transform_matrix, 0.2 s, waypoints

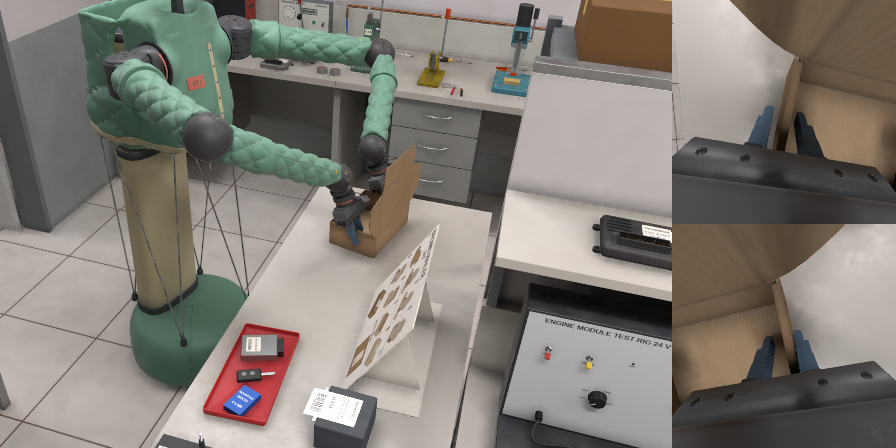R 794 -39 46, 40 2 -92, 3 -100 -1, 28. L 785 192 47, 40 2 -91, 3 -100 -1, 31. Base. Camera 1570 -1507 1180, -42 72 -55, 85 53 4
right matrix: 0.916 0.034 0.400 0.794 0.029 -0.999 0.021 -0.039 0.400 -0.007 -0.916 0.046; gripper: 0.028
left matrix: 0.914 0.033 0.405 0.785 0.028 -0.999 0.018 0.192 0.405 -0.005 -0.914 0.047; gripper: 0.031
base: 0.000 0.000 0.000

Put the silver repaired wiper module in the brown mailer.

right matrix: 0.916 0.039 0.398 0.787 0.033 -0.999 0.022 -0.044 0.399 -0.007 -0.917 0.098
left matrix: 0.908 -0.001 0.420 0.781 -0.001 -1.000 0.000 0.193 0.420 0.000 -0.908 0.101; gripper: 0.032
